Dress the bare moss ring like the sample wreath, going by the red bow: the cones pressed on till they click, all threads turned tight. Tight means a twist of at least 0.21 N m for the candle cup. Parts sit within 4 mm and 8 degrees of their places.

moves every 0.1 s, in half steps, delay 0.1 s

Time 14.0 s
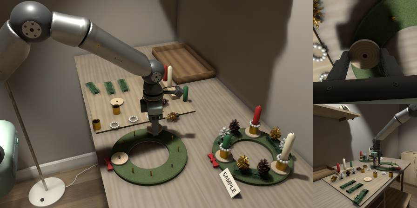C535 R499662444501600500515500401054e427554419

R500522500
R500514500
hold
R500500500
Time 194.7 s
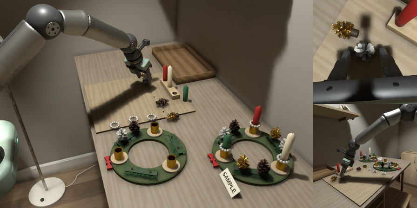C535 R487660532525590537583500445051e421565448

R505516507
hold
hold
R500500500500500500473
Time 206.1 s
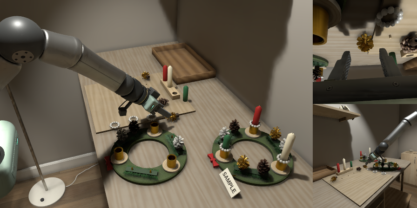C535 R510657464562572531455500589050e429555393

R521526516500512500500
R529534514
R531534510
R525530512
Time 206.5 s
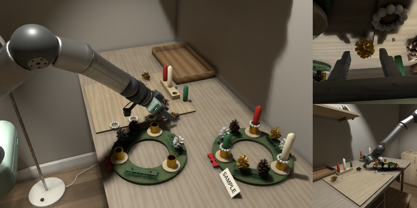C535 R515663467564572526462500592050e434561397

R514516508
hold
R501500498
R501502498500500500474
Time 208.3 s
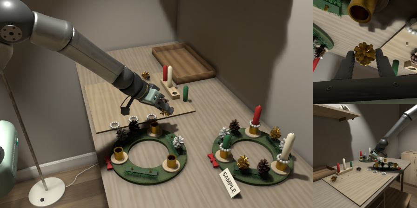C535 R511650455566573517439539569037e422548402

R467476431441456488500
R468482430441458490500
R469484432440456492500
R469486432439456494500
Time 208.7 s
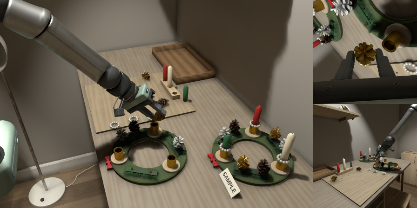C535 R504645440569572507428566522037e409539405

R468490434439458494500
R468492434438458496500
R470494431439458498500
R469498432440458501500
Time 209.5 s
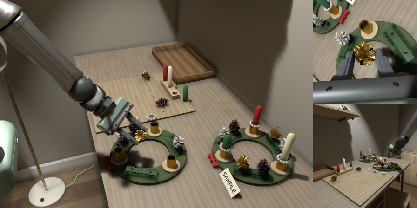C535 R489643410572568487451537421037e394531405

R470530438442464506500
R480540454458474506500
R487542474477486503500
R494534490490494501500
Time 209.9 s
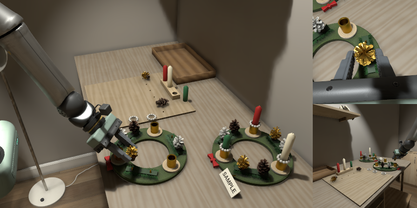C535 R484650398573565480471502404037e396532405

R499522497
R501510498
hold
hold
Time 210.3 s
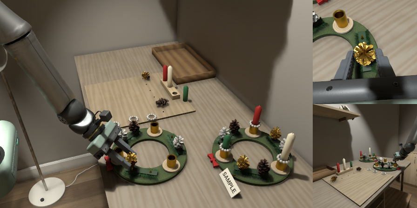C535 R483654397573565479473500404037e402534404

hold
R500504500
R502508501
R502510501
R500512500e516506493
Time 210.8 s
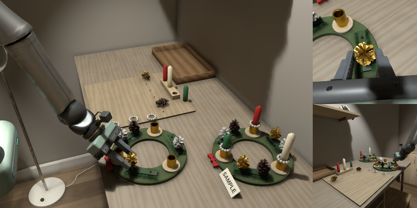C535 R483655397573565479473500404037e402535404

R498514499
R500516500
R500516500
R499518502
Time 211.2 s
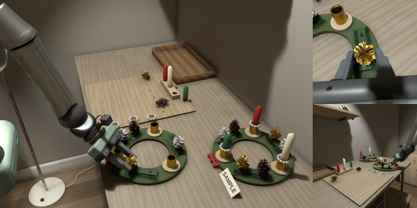C535 R483658397573565479473500404037e406536403

R499524502
R499528502
R499528502
hold
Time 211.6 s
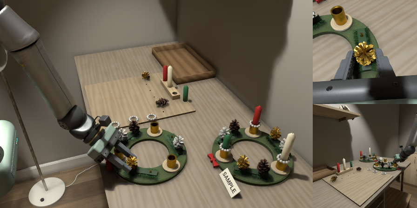C535 R483658397575562478473500404037e408537403

hold
R499516502
R499506502
R499500502
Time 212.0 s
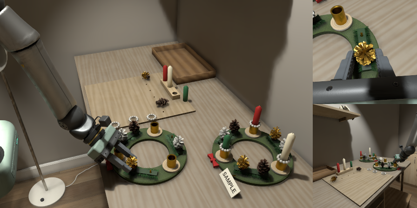C535 R483658397575563479473500404036e407537403

R499494502
hold
hold
hold
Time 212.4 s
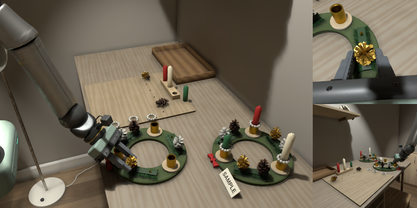C535 R483658397573565479473500404036e406536403

R500498500
R500502500501500498511
hold
hold
hold
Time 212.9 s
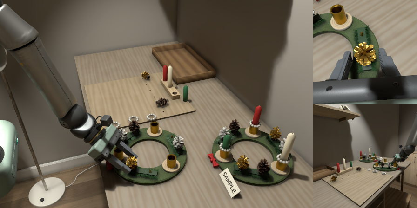C535 R483658397573565479473500404047e406537403

hold
R500502500
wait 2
R494478503
R486454504
R482438504
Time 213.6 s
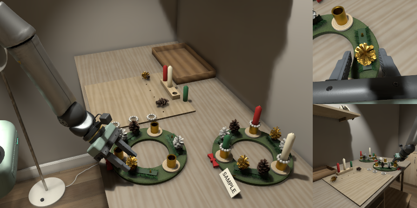C535 R482655398573565479473500404047e404535404

R485436510499498502503
R491442541499492502500
R498454570501486503500
R506474588500480504500
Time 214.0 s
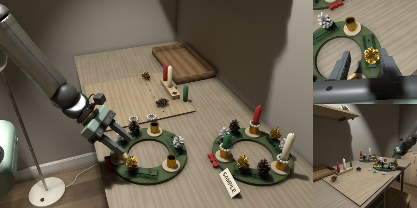C535 R480642404574565482477500403050e388529405

R510488593500478504500
R511500595501478503500
R513506596501478503500
R513510596501478503500
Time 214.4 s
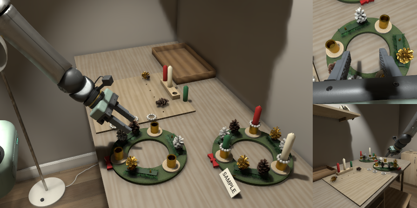C535 R482639422574567493491499400050e386528409

R515510597502476501500
R516514596502476501500
R516516596501478498500
R515518597501478498500e542522519
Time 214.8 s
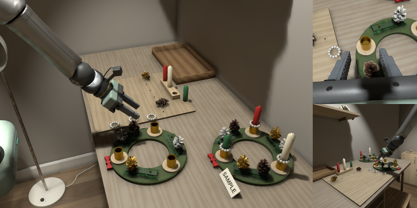C535 R486643446573568508510500401050e393531414

R517520597501478498500
R520522596502478497500
R521524598502476497500
R524526593500478496500
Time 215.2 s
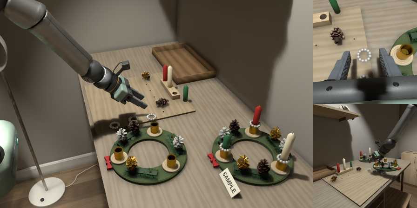C535 R490647468572567520527500404050e402537420

R527528588501482494500
R525528566502486497500
R520522538501492498500
R511510517501496498500
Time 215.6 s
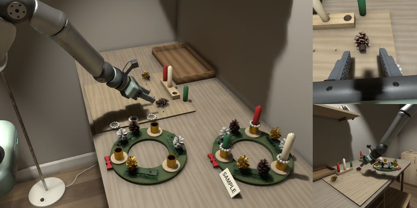C535 R496653485570565529539500408050e413545426

hold
hold
hold
R508508502
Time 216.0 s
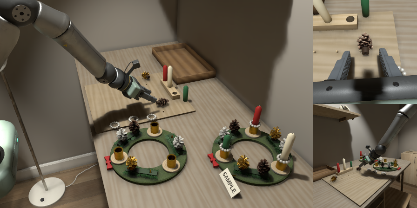C535 R496654486570564530540500408050e415547427

R516516504
R525524509
R529526514
R531528515
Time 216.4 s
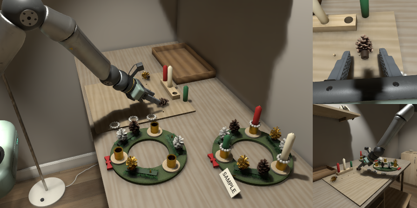C535 R501658487570564530540500408050e418550428

R531528515
R527526513
R524522511
R513512505
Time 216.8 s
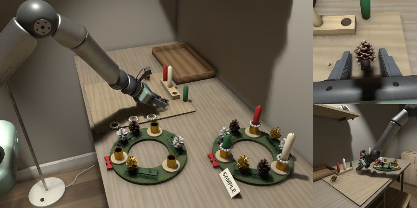C535 R506664490570564530540500408050e424556431

R504504500
hold
hold
R500500500500500500474
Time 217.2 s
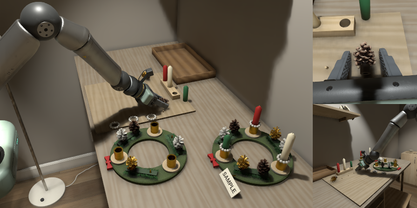C535 R508665491570564530540500408050e425558432

hold
hold
hold
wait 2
R500492500
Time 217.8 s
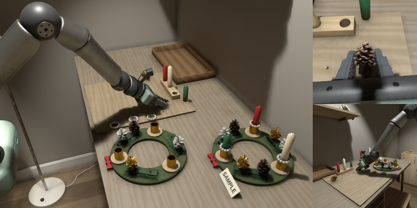C535 R508665491570564530540500408034e425558432

R498484499
R488476498499494502500
R477470496497486505500
R461470492493474508500
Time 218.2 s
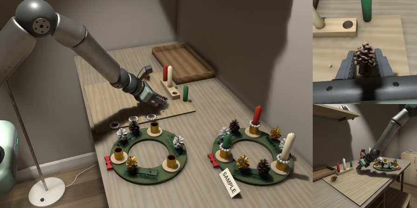C535 R506661491569565532543499410034e423556431

R444478490492464510500
R438484488495462509500
R438490488496460507500
R438496488496458507500
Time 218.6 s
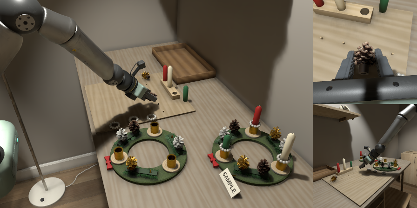C535 R494656488555571545565499424034e420549419

R436498487499458506500
R435500489503458504500
R437500490504458500500
R438502488507458499500
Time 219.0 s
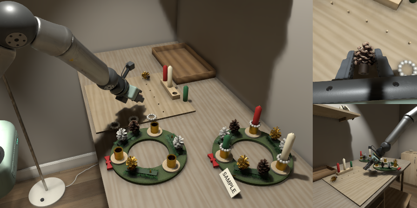C535 R480656486536573559585500448034e423549400

R438506488510458499500
R438512488511458497500
R440518489514462496500
R456524492511472497500
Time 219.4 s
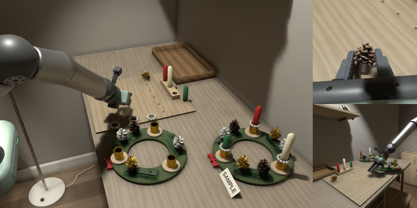C535 R466658483517568572597501477034e429560378

R473530494507482499500
R487530499503492499500
R497524498
R498514499
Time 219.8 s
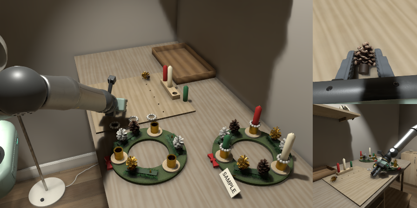C535 R461664482509564576599500488034e434572368

hold
hold
hold
R500500500500500500515
hold
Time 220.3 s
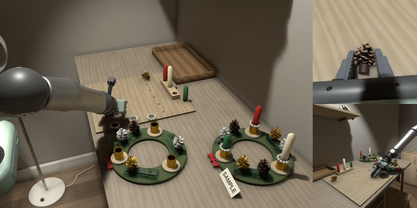C535 R461665482509564576599500488034e435573368

hold
hold
hold
hold
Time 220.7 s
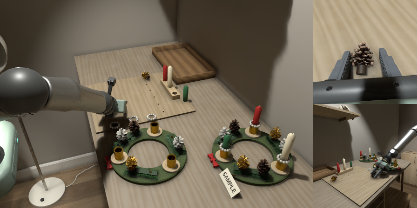C535 R461665482509564576599500488049e435573368

R501476494
R501452487
R498448487490500501500
R498456495477500503500
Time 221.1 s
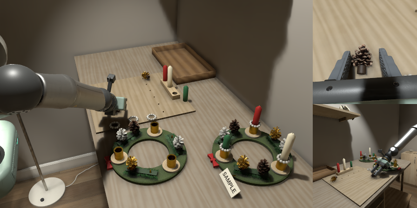C535 R461660481509564576599500488049e432570366

R498472508463500505500e447392608
R500490512454500504500e445400644
R502498517451498505500e447426649
R503498515451500505500e456454638
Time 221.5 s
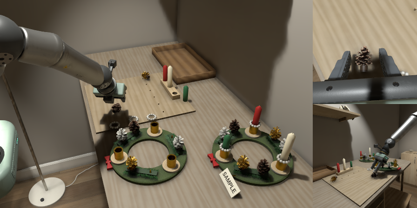C535 R460654481507582557599500488049e421549387

R503498515450500504500e467478621
R503500515450500504500
R504500514449500506500
R502502513449500506500
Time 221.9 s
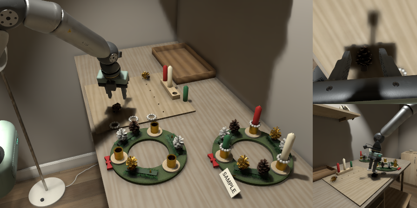C535 R461653485502597524599500489049e414543414

R501502514450500504500
R499502513450500504500
R500502512450500504500
R502502513450500504500
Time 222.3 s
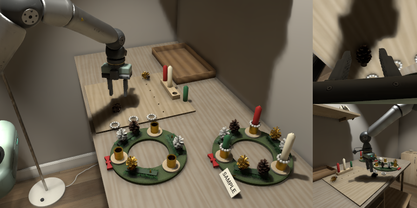C535 R461653488498599485599500488049e417550433

R502500513449500506500
R501500510449500506500
R501502510450500504500
R500502509451500505500
